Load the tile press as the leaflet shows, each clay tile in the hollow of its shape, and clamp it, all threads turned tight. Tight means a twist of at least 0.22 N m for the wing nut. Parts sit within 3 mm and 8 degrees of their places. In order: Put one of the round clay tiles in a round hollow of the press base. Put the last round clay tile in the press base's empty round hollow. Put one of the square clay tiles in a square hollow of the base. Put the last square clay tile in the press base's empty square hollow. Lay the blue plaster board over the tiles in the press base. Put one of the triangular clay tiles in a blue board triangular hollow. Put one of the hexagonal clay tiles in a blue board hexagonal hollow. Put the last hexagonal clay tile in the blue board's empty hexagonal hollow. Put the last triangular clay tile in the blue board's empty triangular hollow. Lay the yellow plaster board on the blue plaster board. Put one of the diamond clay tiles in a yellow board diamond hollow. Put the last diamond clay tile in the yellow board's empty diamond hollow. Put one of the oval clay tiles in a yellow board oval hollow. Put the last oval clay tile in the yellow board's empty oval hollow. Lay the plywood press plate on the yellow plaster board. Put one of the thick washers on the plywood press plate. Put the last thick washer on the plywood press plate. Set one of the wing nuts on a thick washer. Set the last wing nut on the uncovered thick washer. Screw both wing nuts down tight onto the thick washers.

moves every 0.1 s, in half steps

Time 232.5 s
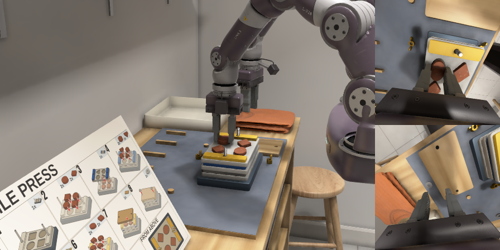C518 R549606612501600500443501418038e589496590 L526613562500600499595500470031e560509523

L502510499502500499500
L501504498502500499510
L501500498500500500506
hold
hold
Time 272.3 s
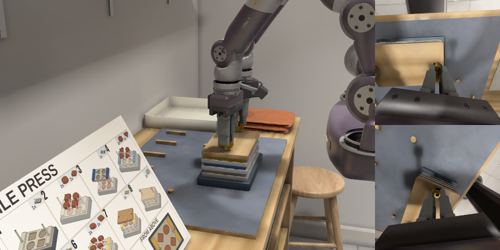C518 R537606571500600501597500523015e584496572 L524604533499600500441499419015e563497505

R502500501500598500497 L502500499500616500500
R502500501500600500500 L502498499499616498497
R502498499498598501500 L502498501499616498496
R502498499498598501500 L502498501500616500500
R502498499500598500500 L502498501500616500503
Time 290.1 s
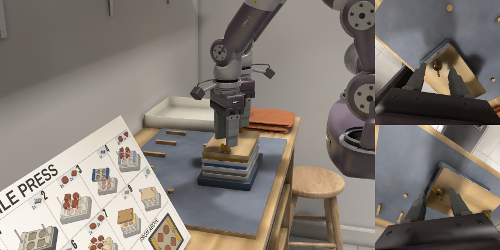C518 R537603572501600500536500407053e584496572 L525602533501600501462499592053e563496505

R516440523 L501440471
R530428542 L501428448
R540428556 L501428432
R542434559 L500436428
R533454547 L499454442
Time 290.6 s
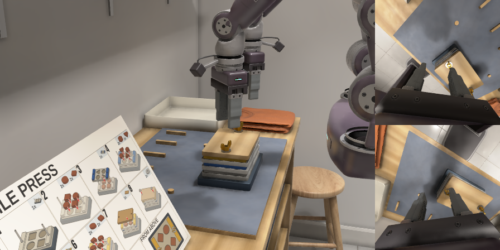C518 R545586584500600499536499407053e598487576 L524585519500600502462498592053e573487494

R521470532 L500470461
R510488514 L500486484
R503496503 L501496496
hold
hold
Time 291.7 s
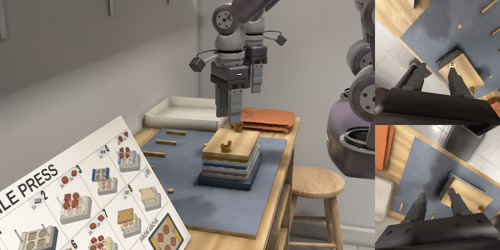C518 R546584586501600500536499407053e602486576 L524583515501600501462499593053e575486491

done
